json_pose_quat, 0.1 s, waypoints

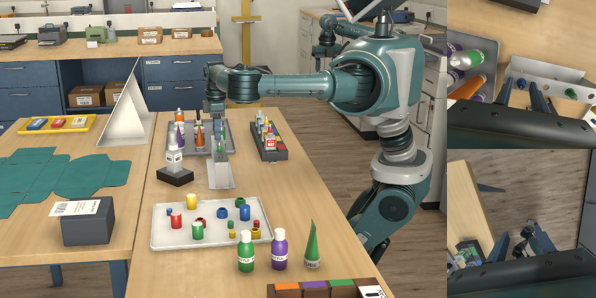R 308 -418 191, 0 0 -100, -82 -58 0, 52. L 492 202 107, 0 0 -100, -51 86 0, 34. Base. Camera -236 1572 650, 43 -83 -36, -89 -45 -2
{"right": {"position": [0.308, -0.418, 0.191], "rotation": [0.001, -0.888, 0.460, 0.000], "gripper": 0.052}, "left": {"position": [0.492, 0.202, 0.107], "rotation": [0.000, 0.264, -0.964, 0.000], "gripper": 0.034}, "base": [0.000, 0.000, 0.000]}

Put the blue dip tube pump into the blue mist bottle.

{"right": {"position": [0.309, -0.417, 0.191], "rotation": [-0.001, -0.886, 0.463, 0.000]}, "left": {"rotation": [0.001, 0.264, -0.964, 0.000], "gripper": 0.001}, "base": [0.000, 0.000, 0.001]}
